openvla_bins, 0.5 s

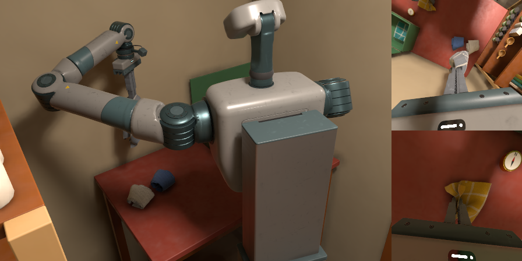R 186 199 1554, 9 85 51, 82 -35 45, 7. L -253 -137 1383, 6 85 53, -36 51 -78, 2. Base. Camera 980, -7 -86 -50

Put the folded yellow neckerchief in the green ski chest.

129 117 123 127 129 128 14 128 128 128 128 128 128 11 128 128 128
